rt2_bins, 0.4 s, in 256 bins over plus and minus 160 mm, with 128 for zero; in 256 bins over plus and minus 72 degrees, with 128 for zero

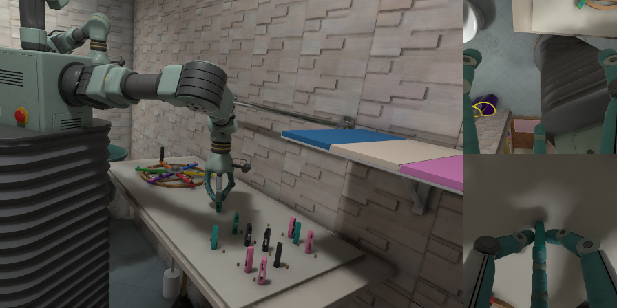R 208 -533 900, -1 -4 -100, -81 59 -2, 12, tips 0 -16 146, 14 8 147, -9 4 145. L 326 53 1166, 0 0 -100, 0 -100 0, 142, tips 0 82 147, 71 -41 147, -71 -41 147. Base. Camera -642 -867 1279, 91 33 -25, 36 -93 10

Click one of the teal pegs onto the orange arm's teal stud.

0 128 126 152 130 128 150 188 128 120 128 135 132 128 118 134 129 128 128 128 128 128 128 0 128 128 128 128 128 128 128 128 128 128 128 128
